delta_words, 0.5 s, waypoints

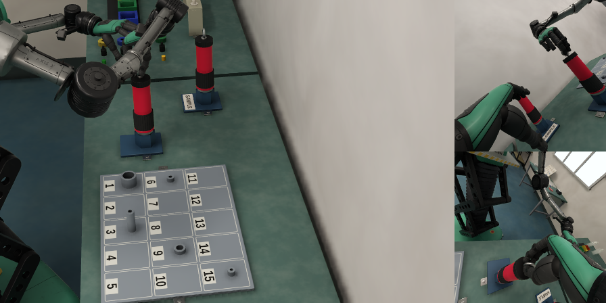R -233 954 1723, 0 100 -1, -85 0 53, 3, tips 15 37 124, 23 55 125, 6 56 125, -10 41 61, -22 40 55. L -278 1028 1958, 64 70 -32, -63 71 31, 96, tips 15 12 123, 21 -106 124, 4 -106 125, -12 -107 122, -28 -104 102. Base. Camera 1184, 0 58 82, 100 0 0

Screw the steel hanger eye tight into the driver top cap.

R left 2 down 1 away 3 cw 57 tipright 1 close 3t501503499i500498499m501498499r500500501l501500501 L right 0 tipaway 0 B500500500
